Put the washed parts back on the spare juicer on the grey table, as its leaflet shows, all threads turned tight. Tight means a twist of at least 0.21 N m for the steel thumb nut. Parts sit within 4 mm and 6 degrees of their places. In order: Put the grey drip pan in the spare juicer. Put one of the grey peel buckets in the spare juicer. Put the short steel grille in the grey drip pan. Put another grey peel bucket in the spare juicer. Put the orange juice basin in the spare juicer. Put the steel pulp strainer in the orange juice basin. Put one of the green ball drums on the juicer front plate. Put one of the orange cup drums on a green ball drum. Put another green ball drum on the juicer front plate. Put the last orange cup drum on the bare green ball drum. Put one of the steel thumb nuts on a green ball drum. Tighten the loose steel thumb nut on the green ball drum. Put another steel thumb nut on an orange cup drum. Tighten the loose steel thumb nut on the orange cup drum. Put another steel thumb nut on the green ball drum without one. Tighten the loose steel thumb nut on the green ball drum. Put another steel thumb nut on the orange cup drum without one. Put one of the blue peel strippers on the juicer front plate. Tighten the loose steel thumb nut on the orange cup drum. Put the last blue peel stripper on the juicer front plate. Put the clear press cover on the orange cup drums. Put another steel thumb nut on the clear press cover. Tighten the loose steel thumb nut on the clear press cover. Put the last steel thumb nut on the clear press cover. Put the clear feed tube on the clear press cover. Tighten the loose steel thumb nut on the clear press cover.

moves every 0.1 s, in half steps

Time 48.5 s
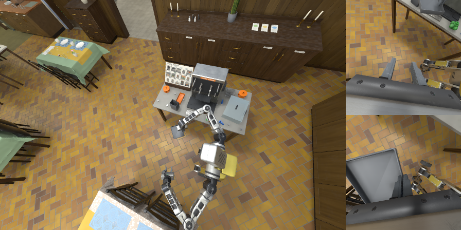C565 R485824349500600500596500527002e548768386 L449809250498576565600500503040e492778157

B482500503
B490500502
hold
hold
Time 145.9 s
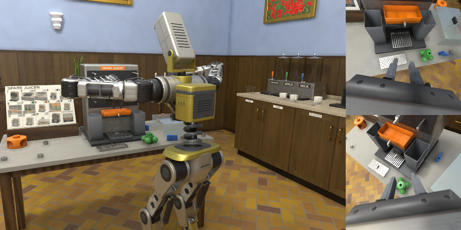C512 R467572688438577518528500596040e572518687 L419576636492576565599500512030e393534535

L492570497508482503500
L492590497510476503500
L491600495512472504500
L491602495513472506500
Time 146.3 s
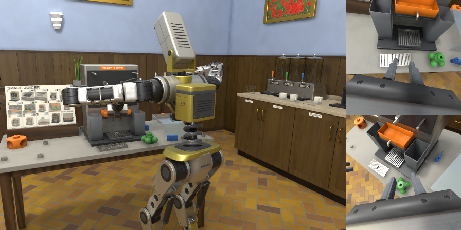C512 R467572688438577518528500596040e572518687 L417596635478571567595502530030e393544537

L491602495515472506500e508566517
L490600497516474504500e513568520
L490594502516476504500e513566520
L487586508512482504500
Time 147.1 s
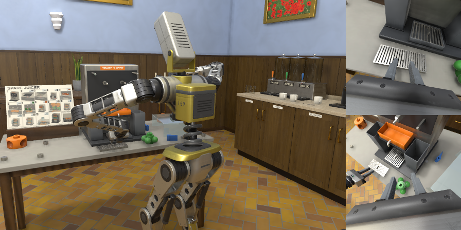C512 R467572688438577518528500596040e572518687 L412628641460560569586500551030e398567546

L493510509
L499502504
hold
hold
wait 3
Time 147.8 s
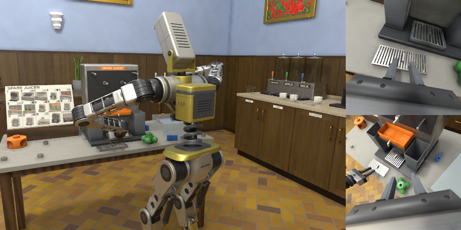C512 R467572688438577518528500596040e572518687 L411629641460560569586500551030e398568547

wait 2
L497502506
L494506511
L489514517
L485522522
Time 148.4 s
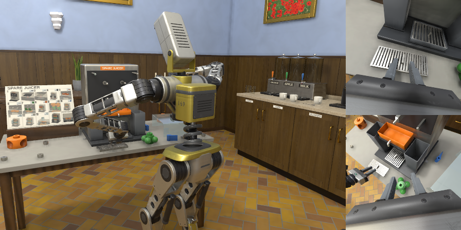C512 R467572688438577518528500596040e572518687 L410630644460560569586500551030e399568549

L486524524
L489524521e503504521
L492518513
L495510509
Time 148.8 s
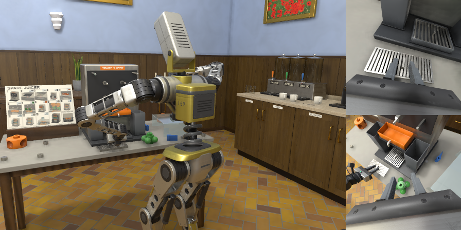C512 R467572688438577518528500596040e572518687 L407635648460560569586500551030e400570553

hold
hold
L500500500500502500470
hold
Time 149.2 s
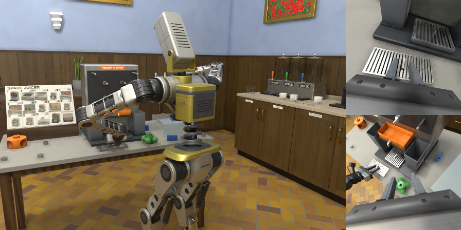C512 R467572688438577518528500596040e572518687 L407636649460560569586500550016e400570553

hold
hold
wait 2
L500490500
L500476500
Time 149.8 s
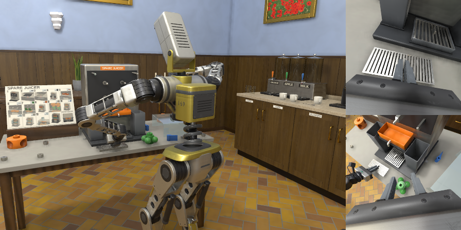C512 R467572688438577518528500596040e572518687 L407635648460560569587500550005e400570553

L500452502
L500428502
L504412511e484458502
L509402522e485454516
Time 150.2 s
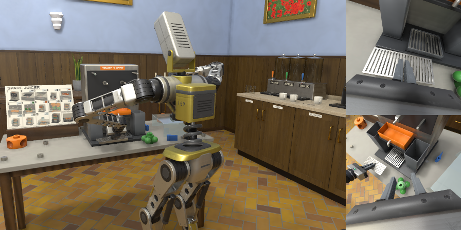C512 R467572688438577518528500596040e572518687 L407621650460560569587500550005e397563552

L513398534e490456529
L518400543e494458542
L519402549
L518406555
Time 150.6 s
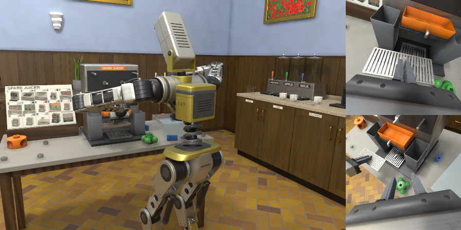C512 R467573688438577518528500596040e572518687 L411599658460560569587500550005e395554560

L514420569500502500500
L510434582500506500500
L505446588500506500500e520468570
L499458587500506500500e524472568
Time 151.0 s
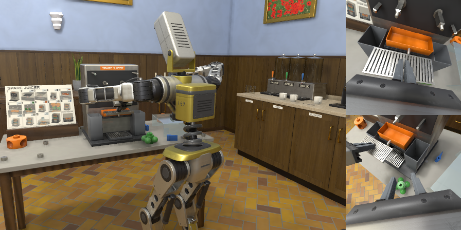C512 R467572688438577518528500596040e572518687 L413584675462561570588500548005e398547574

L491476575e521484550
L481492562e520498539
L474502553e518500531
L472508550e519498533
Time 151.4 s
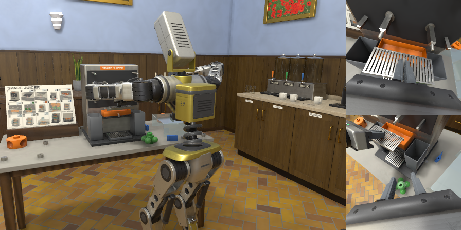C512 R467572688438577518528500596040e572518687 L410581690464561570589500546005e403545585

L472506550e521502533
L475506547e522506530
L481506536e519504525
L484504524
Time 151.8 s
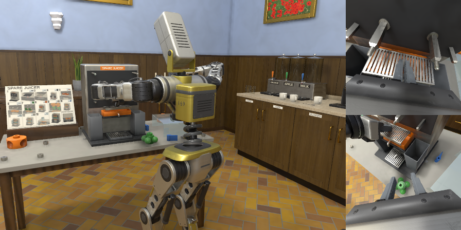C512 R467572688438577518528500596040e572518687 L405582700464561570589500546005e408545592

L490502511
hold
hold
L498502502498500500500
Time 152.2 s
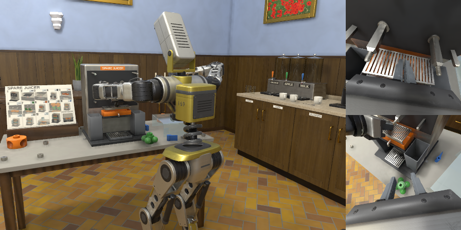C512 R467572688438577518528500596040e572518687 L403582702464561570589500546005e409545593

L495504503494500499500
L495504505492500501500
L493506507490500501500
L495508505492502499500
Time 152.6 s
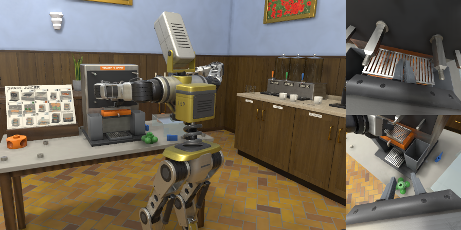C512 R467572688438577518528500596040e572518687 L402584703464565567589503546005e411544595

L495508503496500499500
L500508502498500500500
L502506502
L503502507
